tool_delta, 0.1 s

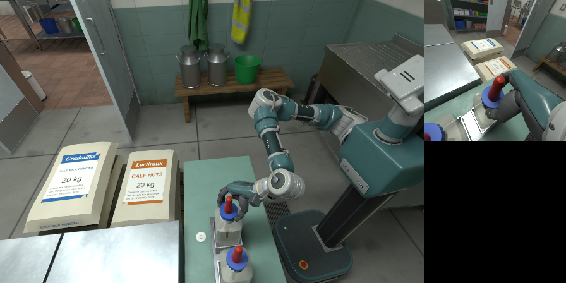R 41 643 325, -31 91 -27, -66 0 76, 51, tips 14 13 124, 23 80 125, 6 79 125, -10 41 57, -22 42 51. Camera 890, -2 71 70, 100 2 0

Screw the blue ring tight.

R500497500482499540485t503518498i499491499m500491498r499501499l500501499
